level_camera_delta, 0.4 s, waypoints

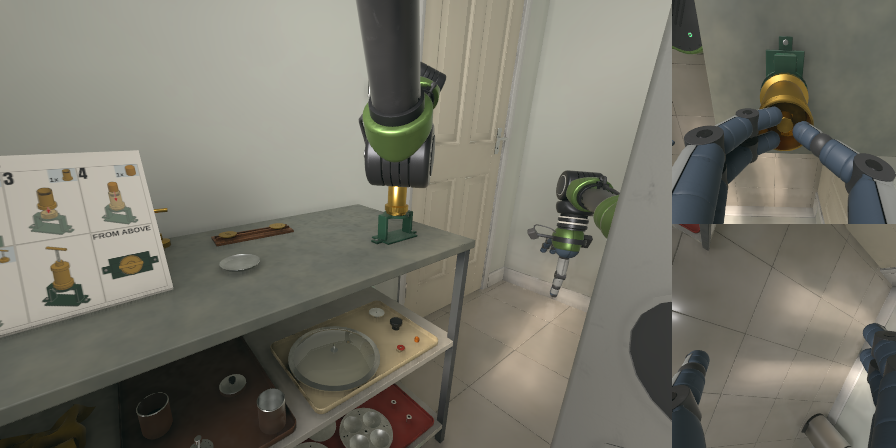R 582 370 765, 14 89 43, 35 -45 82, 126, tips 0 -75 146, 12 74 147, -12 74 147. L 172 128 860, 0 100 0, -53 0 85, 10, tips 0 16 144, 12 -10 145, -12 -10 145. Base. Camera 1093, 0 30 95, 100 0 0

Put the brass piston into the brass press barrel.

R500500500500500500500i500500500m500500500 L486476499500499500531t500519502i500479502m500481502 B500500500
